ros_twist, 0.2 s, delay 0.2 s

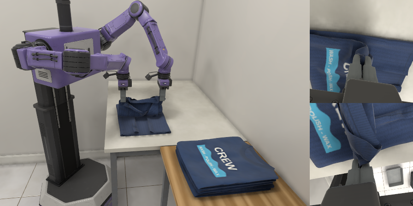R 340 69 126, 0 0 -100, 56 -83 0, 5. L 513 200 126, 0 0 -100, 56 -83 0, 7. Base. Camera 945 -841 638, -37 82 -44, 90 44 6

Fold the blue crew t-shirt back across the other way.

right_twist: {linear: {x: 0.002, y: -0.010, z: 0.001}, angular: {x: 0.00, y: 0.00, z: -0.06}}
right_gripper: {position: 0.002}
left_twist: {linear: {x: 0.007, y: -0.024, z: -0.003}, angular: {x: 0.01, y: 0.01, z: -0.06}}
left_gripper: {position: 0.005}
cmd_vel: {linear: {x: -0.001, y: 0.000}, angular: {z: 0.07}}
